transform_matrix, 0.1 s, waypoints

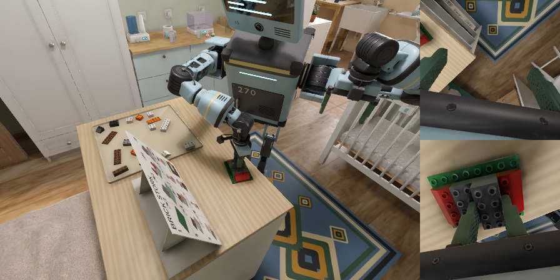R 424 39 885, 0 1 -100, -75 -66 -1, 31. L 338 340 1186, 0 0 -100, 0 100 0, 110. Base. Camera 1048 201 1583, -67 -32 -67, -45 89 2
right matrix: 0.658 -0.753 0.004 0.424 -0.753 -0.658 0.006 0.039 -0.002 -0.007 -1.000 0.885; gripper: 0.031
left matrix: -1.000 0.000 0.002 0.338 0.000 1.000 -0.002 0.340 -0.002 -0.002 -1.000 1.186; gripper: 0.110
base: 0.000 0.000 0.000

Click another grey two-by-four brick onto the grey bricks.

right matrix: 0.648 -0.762 0.003 0.424 -0.762 -0.648 0.009 0.039 -0.005 -0.008 -1.000 0.885; gripper: 0.078
left matrix: -1.000 -0.001 0.000 0.338 -0.001 1.000 0.000 0.340 0.000 0.000 -1.000 1.185
